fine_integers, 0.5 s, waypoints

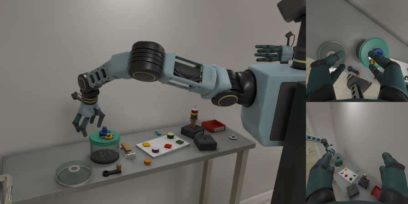R 420 -48 477, 40 91 -7, 92 -40 2, 112, tips 19 -66 131, 19 66 131, -19 66 131, -19 -66 131. L 314 680 179, 32 7 -95, 72 -66 19, 54, tips 19 33 131, 19 -37 131, -19 -37 131, -19 38 131. Base. Camera -729 581 648, 94 -14 -33, -13 -99 5
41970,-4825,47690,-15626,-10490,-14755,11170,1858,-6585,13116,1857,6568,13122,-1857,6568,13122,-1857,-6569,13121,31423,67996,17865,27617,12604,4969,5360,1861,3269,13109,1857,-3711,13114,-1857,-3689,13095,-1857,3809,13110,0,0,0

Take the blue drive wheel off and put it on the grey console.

41930,-4860,47701,-15609,-10488,-14768,11170,1858,-6583,13116,1857,6567,13123,-1857,6567,13123,-1857,-6567,13123,35308,65187,19466,29020,8132,7845,3547,1861,2627,13059,1857,-2669,13070,-1857,-2676,13051,-1857,2686,13066,9,6,0
